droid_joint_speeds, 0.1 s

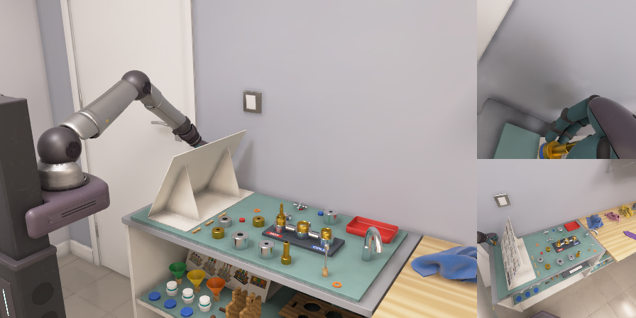R joints -6 69 7 56 127 -33 -118, 773 58 91, -4 -12 -99, 96 -29 0, 17, tips 15 31 124, 24 63 125, 6 63 125, -10 41 57, -22 41 52. Torso joints 737. Base. Camera -609 -1087 724, 77 55 -32, 58 -82 -1

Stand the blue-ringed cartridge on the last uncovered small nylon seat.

[0.01, -0.61, -0.14, 0.66, 0.04, -0.13, 0.39, 0.97, 0.000, 0.000, 0.000, 0.000, 0.000, 0.000, 0.000, 0.000, 0.000, 0.000, 0.000, 0.000, 0.000, 0.000, 0.000, -0.002, 0.000, 0.000, 0.00]
